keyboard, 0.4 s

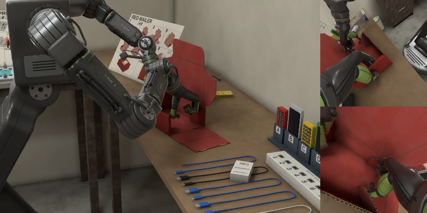R 81 632 1575, -1 100 0, 86 1 52, 25, tips 16 19 106, 16 74 107, 6 44 74, -10 40 66, -21 39 59. L -33 628 1732, -1 100 0, -34 0 94, 3, tips 18 -37 123, 28 -57 124, 5 -54 122, -10 -43 56, -22 -42 51. Base. Camera 1471, 0 35 94, 100 1 0

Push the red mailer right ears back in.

R> a7 w10 z12 thumb -1 -8 3 index -1 8 4 L> x3 middle 0 -1 1
